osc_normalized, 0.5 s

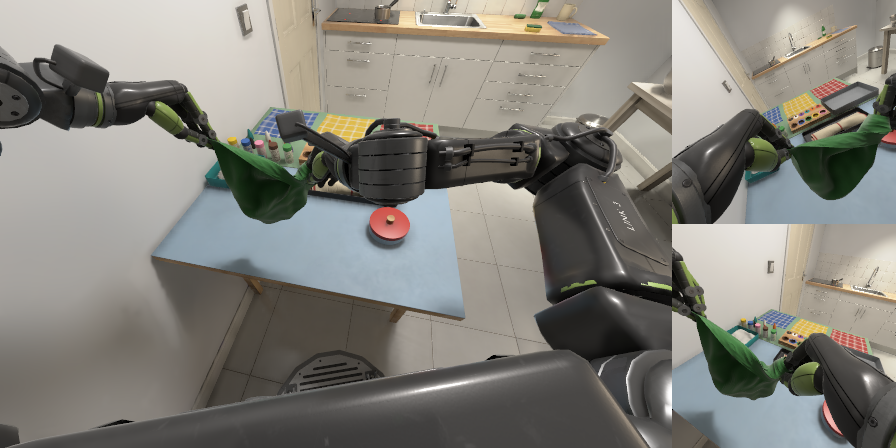R 425 -4 296, 26 48 -83, 96 -19 19, 0, tips 9 47 122, 22 49 125, 1 52 127, -13 47 122, -28 49 110. L 483 162 352, 16 -35 -92, -90 33 -28, 0, tips 13 -45 124, 22 -49 125, 5 -51 127, -12 -47 122, -28 -49 109. Base. Camera 97 -9 577, 60 -9 -79, -14 -99 0

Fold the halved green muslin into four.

[0.130, 0.070, -0.143, 0.419, -0.012, 0.061, 1.00, 0.000, 0.000, 0.000, 0.000, 0.000, 0.000, 0.000, 0.000, 0.000, 0.000, 0.000, 0.000, 0.000, 0.000, 0.000, 0.083, -0.088, 0.128, 0.027, -0.076, 0.016, 1.00, 0.000, 0.000, 0.000, 0.000, 0.000, 0.000, 0.000, 0.000, 0.000, 0.000, 0.000, 0.000, 0.000, 0.000, 0.000, 0.000, 0.000, 0.000]
